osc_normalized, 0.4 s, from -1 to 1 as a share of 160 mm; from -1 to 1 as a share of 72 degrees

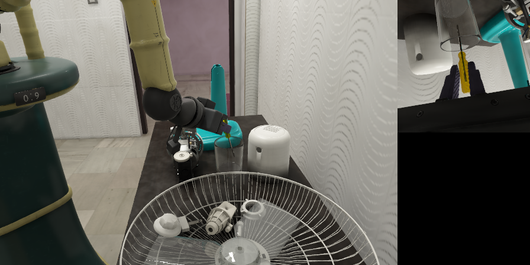R 447 380 896, -1 84 -54, -100 -1 0, 16. Camera 865 -138 1181, -64 65 -41, 73 68 -6

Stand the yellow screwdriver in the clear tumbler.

[-0.004, 0.047, -0.138, 0.000, 0.000, 0.000, 1.00]
